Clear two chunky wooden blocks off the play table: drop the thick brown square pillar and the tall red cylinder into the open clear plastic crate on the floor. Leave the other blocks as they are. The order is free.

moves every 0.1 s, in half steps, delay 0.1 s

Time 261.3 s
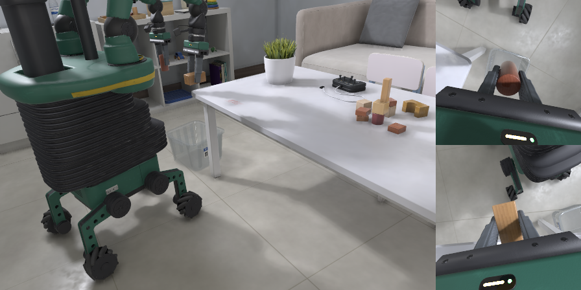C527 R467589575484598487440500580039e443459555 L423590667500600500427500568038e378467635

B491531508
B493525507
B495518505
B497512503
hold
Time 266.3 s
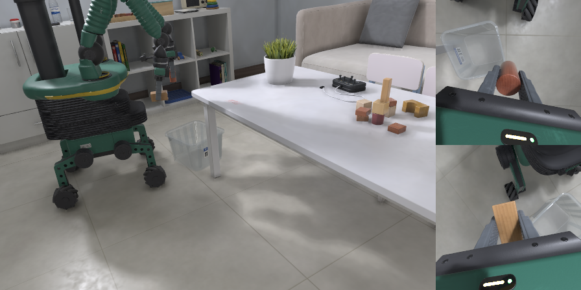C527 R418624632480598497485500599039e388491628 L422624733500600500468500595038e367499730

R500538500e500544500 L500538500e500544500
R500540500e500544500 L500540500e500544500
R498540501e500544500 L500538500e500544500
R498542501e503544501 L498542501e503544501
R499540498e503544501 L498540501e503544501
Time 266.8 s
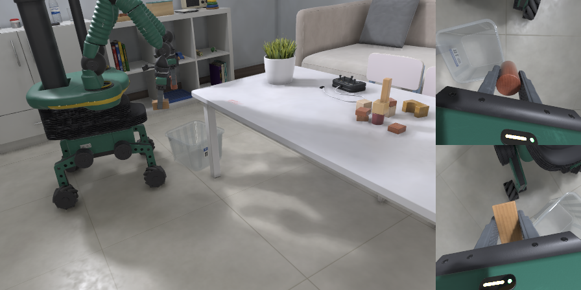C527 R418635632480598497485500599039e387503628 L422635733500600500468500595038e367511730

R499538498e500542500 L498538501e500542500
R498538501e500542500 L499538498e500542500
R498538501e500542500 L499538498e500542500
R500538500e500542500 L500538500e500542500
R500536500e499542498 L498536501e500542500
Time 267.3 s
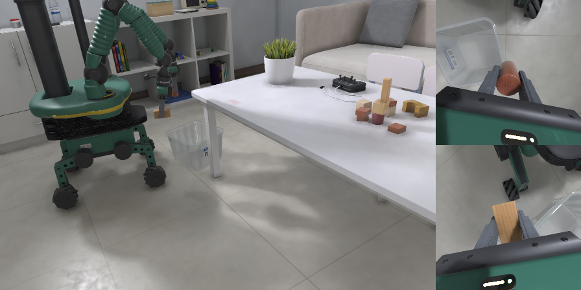C527 R418646632480598497485500599039e387514628 L422646733500600500468500595038e367522730

R500532500e495540498 L498532501e497540499
R500524500e491534499 L498524501e494534500
R498514501e494522500 L500514500e498524501
R498504501
hold
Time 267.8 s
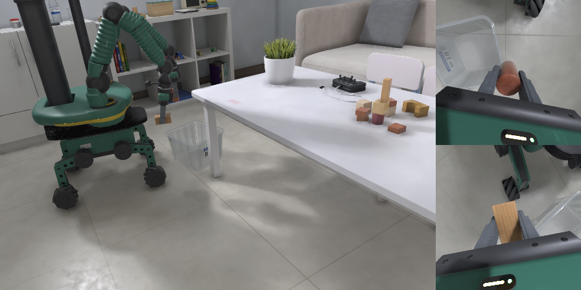C527 R418653632480598497485500599039e386523628 L422653733500600500468500595038e366531730

hold
hold
hold
L509524490
L520554481
L530576473
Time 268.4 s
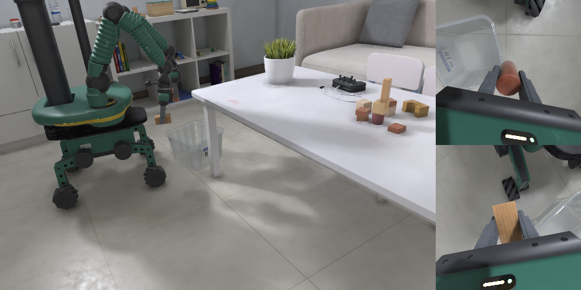C527 R418653632480598497485500599039e386523628 L423655733500600500468500595038e368532730

L535584469
L537588468
L537588468
L537588468
L537590468
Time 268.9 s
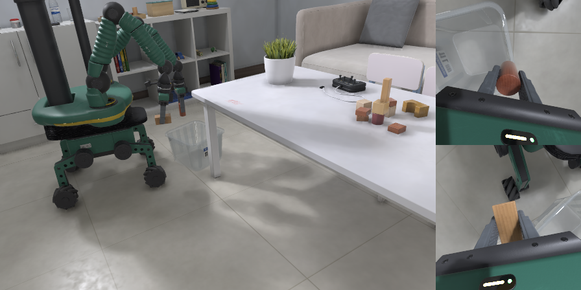C527 R418653632480598497485500599039e386523628 L433680724499600500468500595038e387552726

L537590468
L538588466
L537590468
L532592472
L528594478
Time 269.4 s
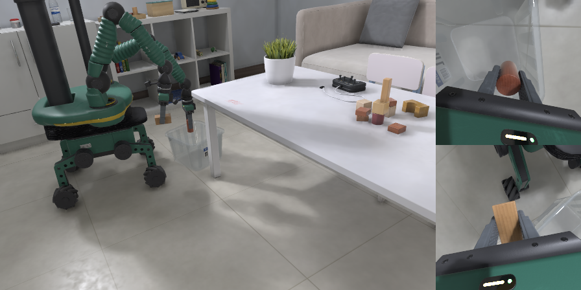C527 R418653632480598497485500599039e386523628 L442705716499600500468500595038e398576720

L521594483
L515592488
L508588493
L505574496
L502560499
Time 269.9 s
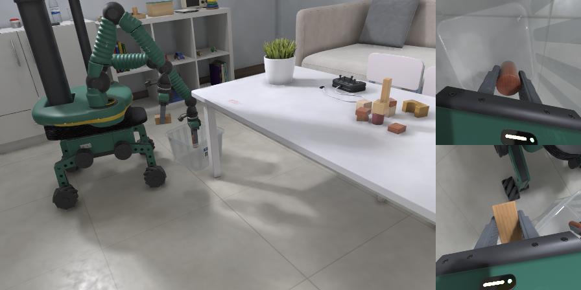C527 R418653632480598497485500599039e386523628 L446729713499600500468499595038e400600718

L502544499
L500532500499500498522
L500514500
hold
hold
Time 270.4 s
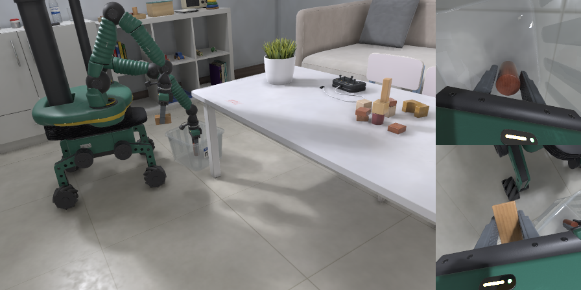C527 R418653632480598497485500599039e386523628 L446739713499600500468500595060e399608717

R500500504 L500492500
R500514528 L500470500
R502532555 L500444500
R503546578 L500418500
R504554591 L500402500
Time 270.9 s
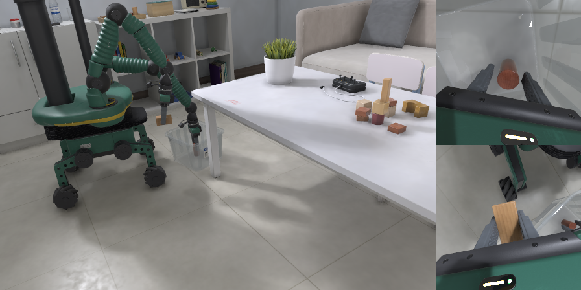C527 R418659640479598496485500599039e392527633 L447731713500600500468500595060e401597718

R508558596 L500392500
R514558594 L497390503501500502508
R525558591 L488392513
R538558586 L480396525501500502507e475408525
R551558581 L467408541
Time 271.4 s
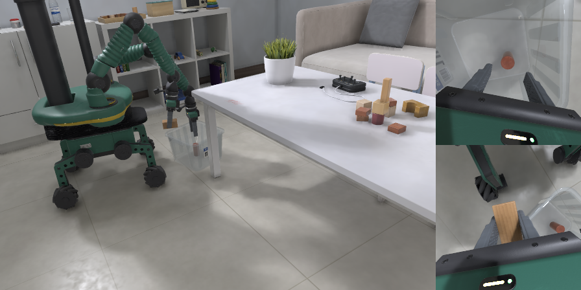C527 R421673661479598496485501599039e402537646 L446707714501600500468500595068e398576719

R562556574 L457420554499500503505
R569556570 L454436557
R569560565 L460450550
R563572557 L476472531
R553584546 L490488513
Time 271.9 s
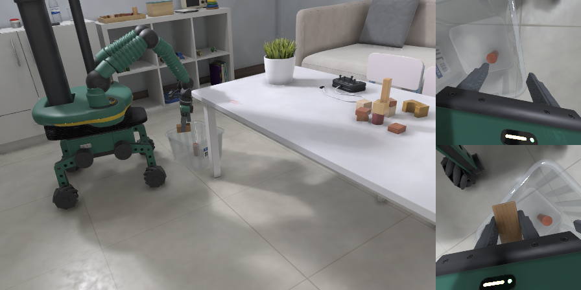C527 R436689681478598496485501599039e413558658 L436688726501600500468500595080e390556728

R535598529 L496498501
R519606514
R509610505
R504608500
R504604499
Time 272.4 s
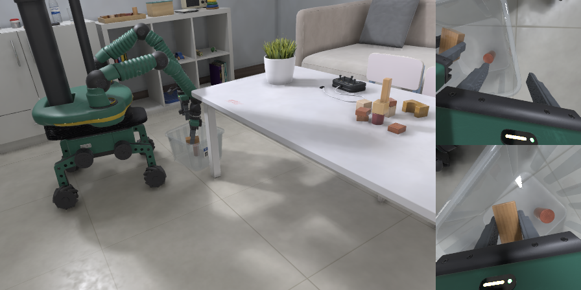C527 R444715688479598496485501599039e419586664 L435687727500600500468500595080e389555729

R504596499
R501582497
R501566497
R502548499
R502534499
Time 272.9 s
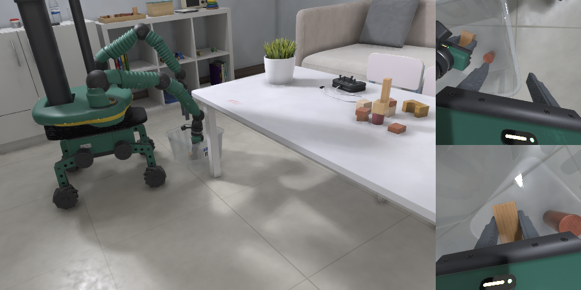C527 R444741688479598496485500599039e417614663 L435687727500600500468500595080e389555729

R502516499
hold
R502496499
hold
hold
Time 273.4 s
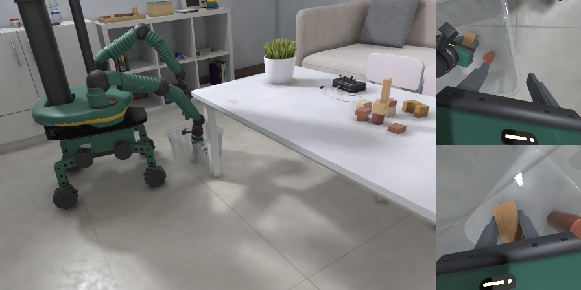C527 R444744688480598497485500599039e417617662 L435687727500600500468500595080e389555729

hold
hold
R502496499 L502496499
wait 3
R500496500500500500521
hold
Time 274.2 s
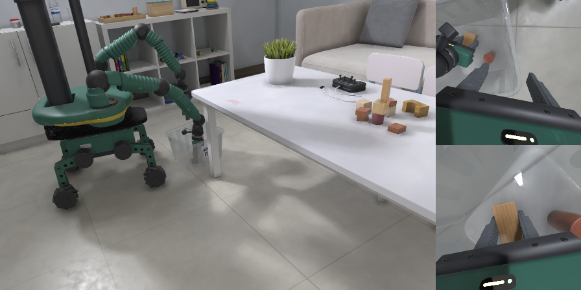C527 R445744688480598497485500599046e417617662 L435687727500600500468500595080e389555729

hold
hold
R497484499
R497458499
R500430500
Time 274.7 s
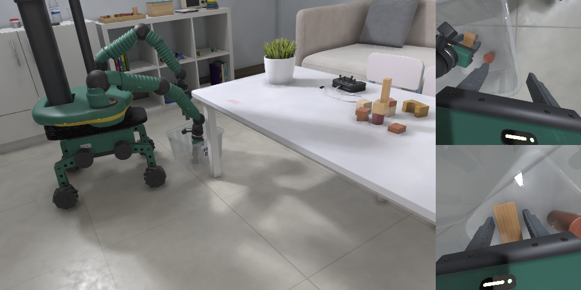C527 R444742688480598497485500599060e417616662 L435687727500600500468500595080e389555729

R500410500
R500398500
R500394500
R500392500499500503508
R500392500
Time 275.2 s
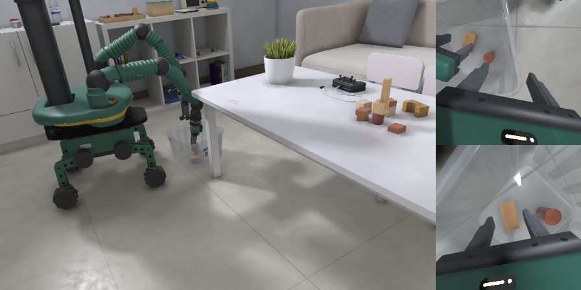C527 R445716688480598497485500599065e420586663 L435687727500600500468500595080e389555729

R500392500498500501509
R497392499
R497400499501500502505
R499412498
R500436500499500503500
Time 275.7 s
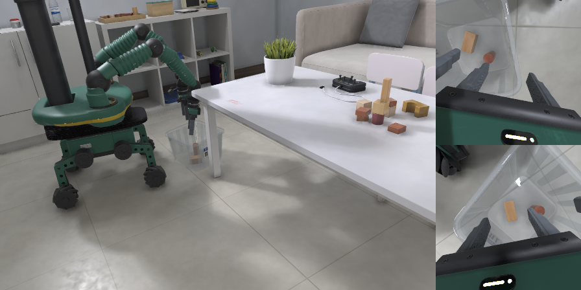C527 R444690688480598498485499599079e415564660 L435687727500600500468500595080e389555729

R500466500
hold
hold
hold
hold
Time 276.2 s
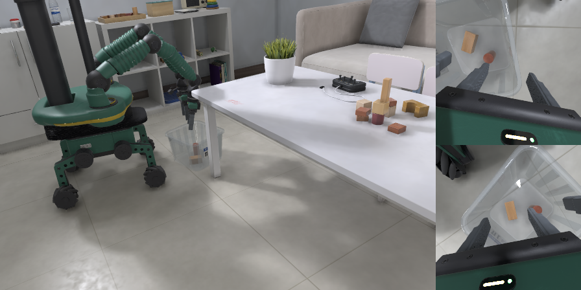C527 R445686688479598497485500599079e414562660 L435687727500600500468500595080e389555729

hold
hold
hold
hold
hold
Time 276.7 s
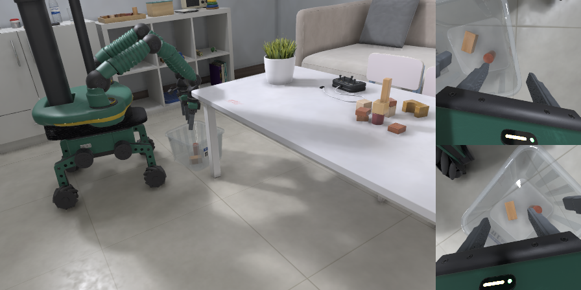C527 R445686688479598497485500599079e414562660 L435687727500600500468500595080e389555729

hold
hold
hold
hold
hold
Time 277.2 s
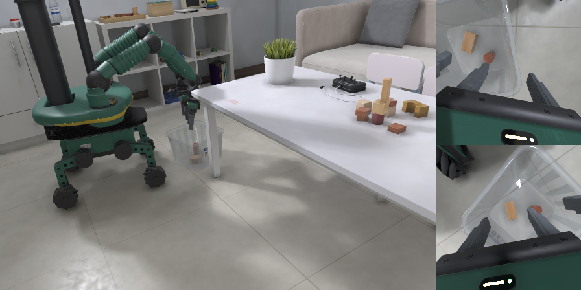C527 R445686688479598497485500599079e414562660 L435687727500600500468500595080e389555729

done
